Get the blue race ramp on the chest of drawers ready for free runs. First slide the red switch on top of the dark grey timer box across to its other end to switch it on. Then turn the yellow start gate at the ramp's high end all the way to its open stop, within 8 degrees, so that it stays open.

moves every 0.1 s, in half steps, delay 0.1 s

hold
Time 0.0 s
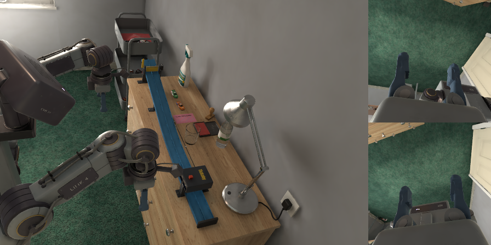C541 R497666363500600500533500406072e442640330 L453669457500600500533500406072e399639439

hold
Re500494488
hold
Re501492480
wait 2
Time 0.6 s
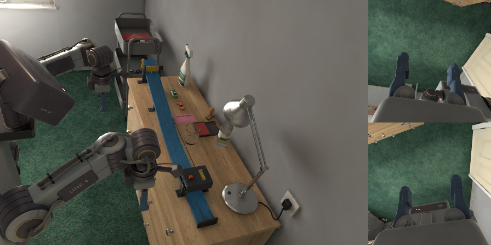C541 R497666363500600500533500406072e443639328 L453669457500600500533500406072e399639439

hold
hold
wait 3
B500502500
B502507500
B504515500
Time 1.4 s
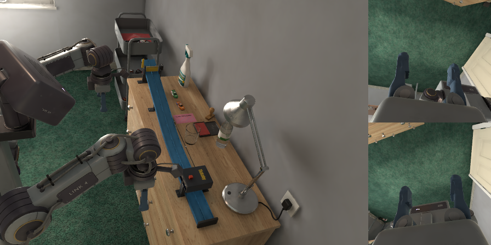C541 R497666363500600500533500406072e443638327 L453670457500600500533500406072e399639439

B506524500
B507532500
B509539500
B511546500
B513552500
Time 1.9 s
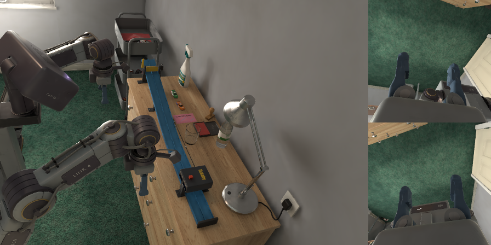C541 R495666377500600500533500406072e441638341 L451670470500600500533500406072e398639452

B514558500
B515563499
B516566499
B517569500
B517571500
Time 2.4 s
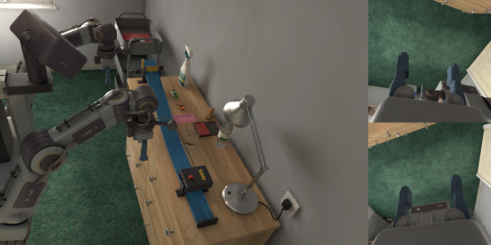C541 R492666408500600500533500405072e438638372 L449669502500600500533500405072e395639484

B517572500
B517572500
B517571500
B517569499
B516565499
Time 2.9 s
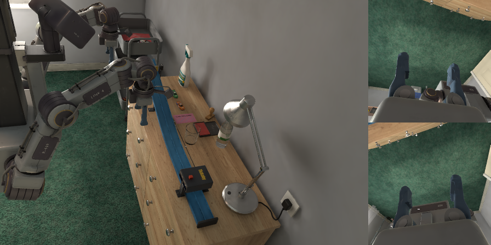C541 R488666446500600500533500405072e434638410 L445669540500600500533500406072e391639522

B515562500
B514557500
B513552500
B511546500
B509539500
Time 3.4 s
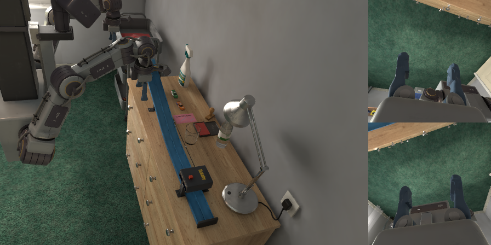C541 R486666479500600500533500405072e431638442 L442669572500600500533500405072e388639554

B507531500
B506523500
B504515500
B502508500
hold
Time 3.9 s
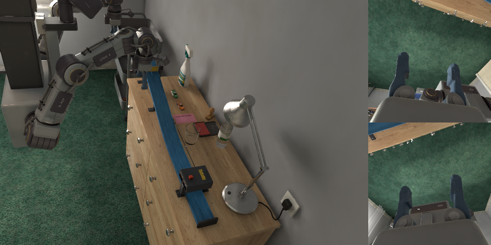C541 R484666494500600500533500405072e430638458 L440669588500600500533500405072e387639570

hold
hold
hold
hold
R518514485502500498460 L511510506502500498460
R536530470501500494460 L523522515503500493460e524502488
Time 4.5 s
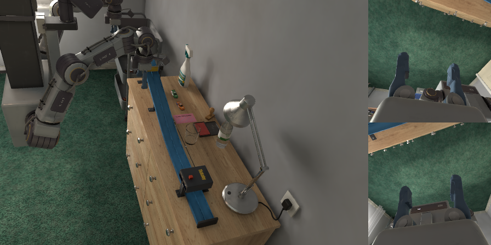C541 R484666494500600500533500405072e430638458 L440669588500600500533500405072e386639570

R561550450503500491460 L539538526504500489460e541504479
R575562437504500487500 L550548533504500485500e554508471
R584572430506500485460 L554552536505500483460e562512468
R587576425506500485460 L557554538507500481460e565514463
R587578425504500485460 L557554539507500481460e560514460
